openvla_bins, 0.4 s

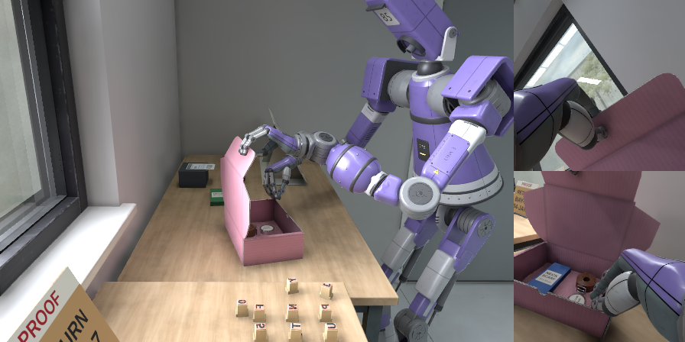R 65 79 1270, -6 99 -15, -94 -11 -32, 0, tips 15 41 124, 21 51 125, 4 49 125, -12 50 121. L -33 -51 1064, -84 53 -8, 46 79 40, 0, tips 15 -40 122, 20 -54 125, 4 -53 125, -13 -55 122. Base. Camera 569, 2 -95 -31

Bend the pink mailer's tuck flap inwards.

128 128 128 128 128 128 0 128 128 128 128 128 128 128 128 128 128 128 128 137 151 138 113 113 176 0 128 129 129 128 129 128 128 129 127 128 129 127 128 128 128
